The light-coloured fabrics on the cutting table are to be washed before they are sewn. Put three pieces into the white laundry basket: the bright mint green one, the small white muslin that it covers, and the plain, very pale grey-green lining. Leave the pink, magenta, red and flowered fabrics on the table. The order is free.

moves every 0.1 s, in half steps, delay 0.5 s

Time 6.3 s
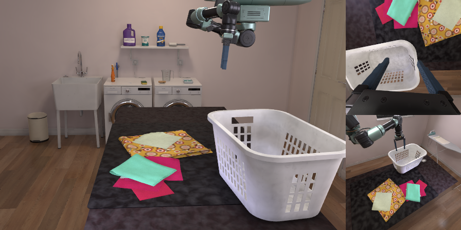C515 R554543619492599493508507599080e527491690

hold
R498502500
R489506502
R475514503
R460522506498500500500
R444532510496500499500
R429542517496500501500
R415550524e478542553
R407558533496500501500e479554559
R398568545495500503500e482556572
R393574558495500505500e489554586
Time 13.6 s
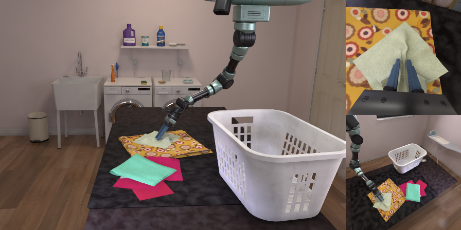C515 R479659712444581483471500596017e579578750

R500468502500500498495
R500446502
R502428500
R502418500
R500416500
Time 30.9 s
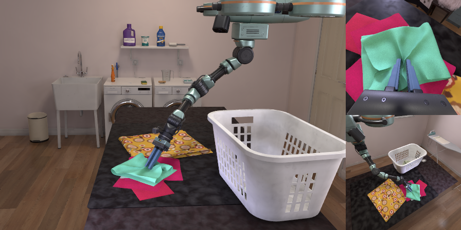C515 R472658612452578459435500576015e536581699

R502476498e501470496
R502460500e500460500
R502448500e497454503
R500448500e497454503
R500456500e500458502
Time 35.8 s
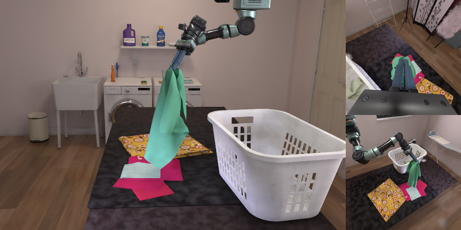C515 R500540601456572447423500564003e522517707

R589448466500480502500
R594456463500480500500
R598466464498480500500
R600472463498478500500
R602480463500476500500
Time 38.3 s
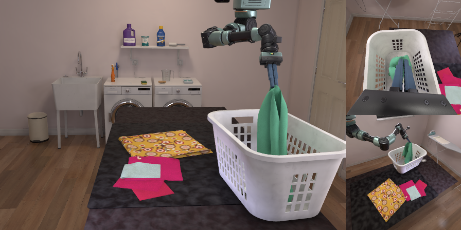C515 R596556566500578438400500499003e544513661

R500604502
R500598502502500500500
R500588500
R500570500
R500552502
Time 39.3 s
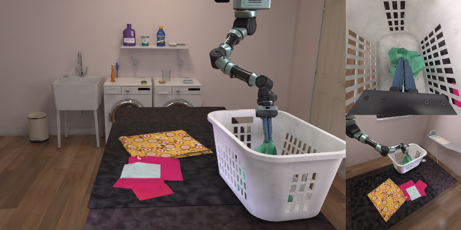C515 R596610567500584446400500499003e555536662

hold
R500496500500500500540
R500494500500500500540
R498496500500500500540
R500500500500500500540
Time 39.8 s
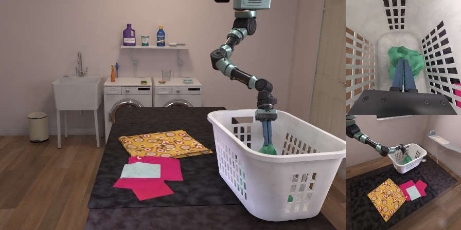C515 R596612567500584446400499499003e556537662

R500500500500500500540
hold
hold
hold
hold
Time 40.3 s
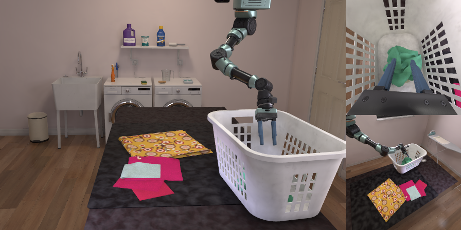C515 R596611567500584446400499499047e556537662

hold
hold
hold
hold
hold
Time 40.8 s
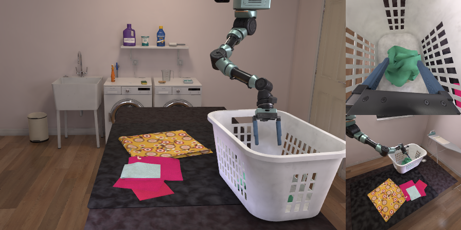C515 R596611567500584446400499499080e556537663

R496480501
R491456502500502500500
R487434503498504500500
R485418505498504500500
R474408507500504500500
R463408510500506500500
R450414516498510500500
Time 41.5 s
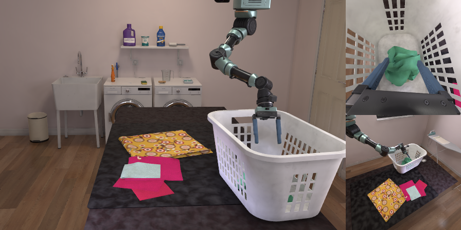C515 R595608568500584446400500500080e555537663

R436424519498514500500
R421440524498518500500
R410456527498520502500
R401474530500520502500
R399488529500522500500
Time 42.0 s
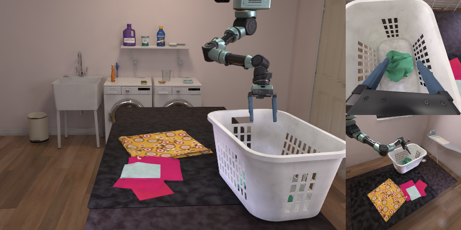C515 R588585570497583445400500505080e546528665

R397496531498522500500
R397500533498522502500
R399504533498522502500e477496550
R399508531500522502500
R399512531500522502500
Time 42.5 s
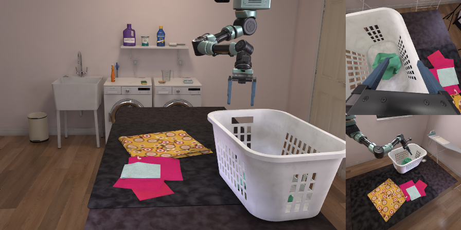C515 R564572577487582445403500522080e535523676

R399514531498522502500
R399518533498520502500
R401520533498520502500
R401524532500520500500
R403528532500520500500
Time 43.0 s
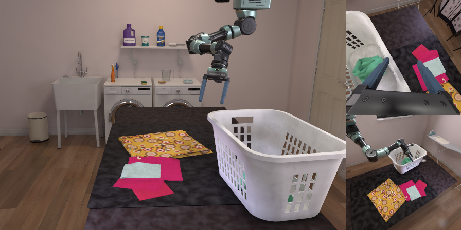C515 R535573586475581447409499542080e528523690

R403532532498520502500
R405536530498518502500
R407538531500516502500
R410538529500516502500
R414536528500516502500
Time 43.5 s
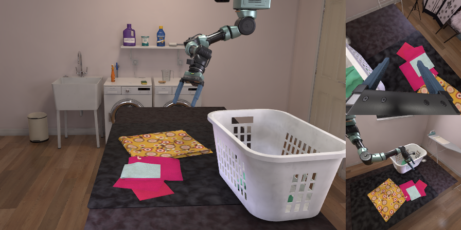C515 R508579595465580452419500559080e526525701

R425532525500514502500
R442526520500510502500
R458518515498506502500
R476510507
R493502503500502500500
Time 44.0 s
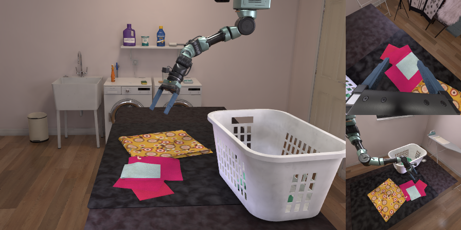C515 R482589604456579458430500572080e527528704

hold
hold
R500500500
R500506500e498500500
R500516500e498510500
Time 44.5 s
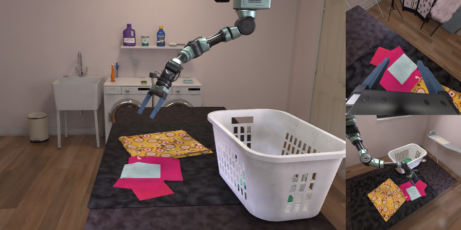C515 R470594608453579460435500576080e527529702

R500526500e498524500
R500536500e500536500
R500544500e500542498
R500550500e503544497
R500544500e502540498
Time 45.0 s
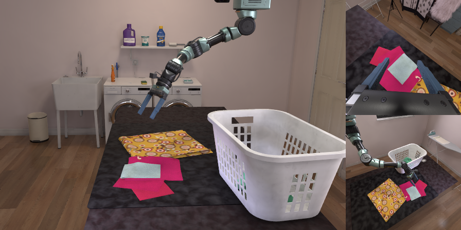C515 R470595608453579460436500577080e527529702

R500536500e500536500
R500532500e498536500
R500536500e498538500
R500540500e500540500
R500538500e500538500
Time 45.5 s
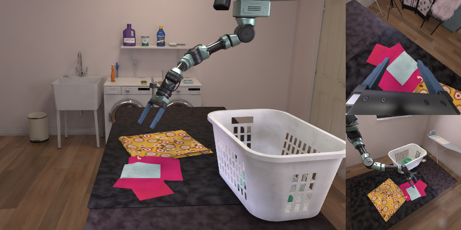C515 R470607608453579461436500577080e528539702

R500540500e500538498
R500538500e500538498
R500536500e500536500
R500534500e498536500
R500536500e500538500
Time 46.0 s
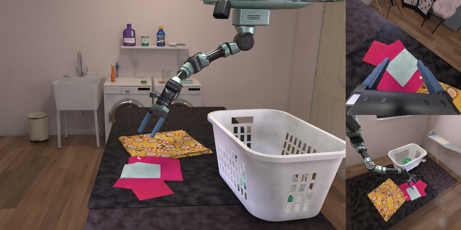C515 R470617608453579460436500577080e528550702

R500536500e500536500
R500536500e500536500
R500538500e500538500
R500538500e500538500
R500536500e500538500
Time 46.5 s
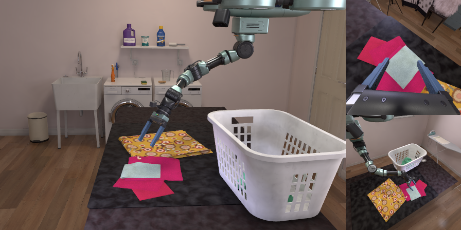C515 R470628608453579460436500577080e528560702

R500534500e498536500
R500532500e498536502
R500524500e498532502
R500512500e498518502
hold
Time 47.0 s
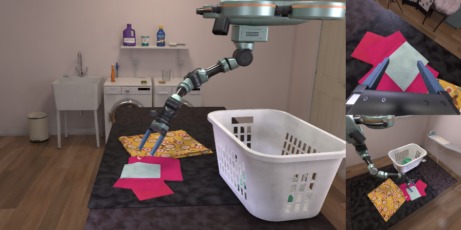C515 R470638608453579460436500577080e528570702

R500502500
hold
hold
hold
R497520505
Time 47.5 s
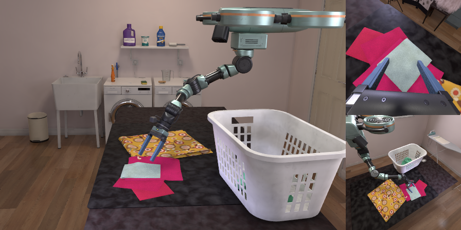C515 R470644608453579460436500577080e527579702

R494538509
R492548508
R492552507
R497544505
R499532504
R500526502
R500522500
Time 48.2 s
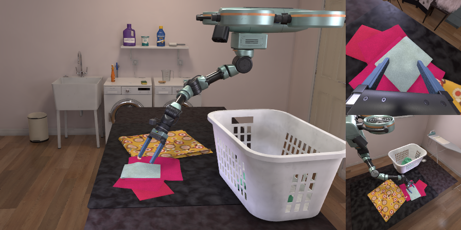C515 R469648609453579460436500577080e528580702

R500512500
hold
hold
hold
R498508500502500498460
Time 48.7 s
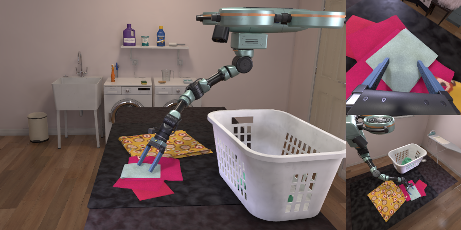C515 R468659610453579460436500577080e531585699

R498508498502500498490
R498508498500500500490
R500506500500500500490
R500506502500500498490
R500508502502502498490
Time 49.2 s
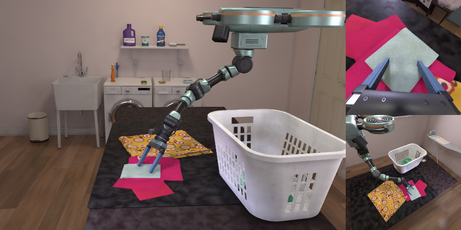C515 R468659610452578460436500576080e531585699

R500508502502502498490
R502506502500500498490
R500506502500500500490
R500508500502500500490
R502506500502500498490
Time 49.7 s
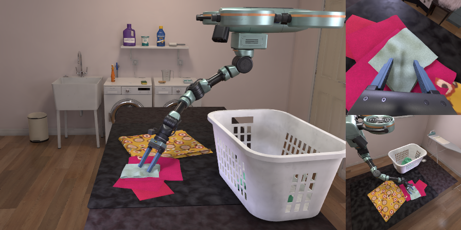C515 R467659610453578460435500576051e531585698

R502506502500500498490
R502508502500500498490
R502506502502500498490
R502498502502500498491
R500486500500500500495
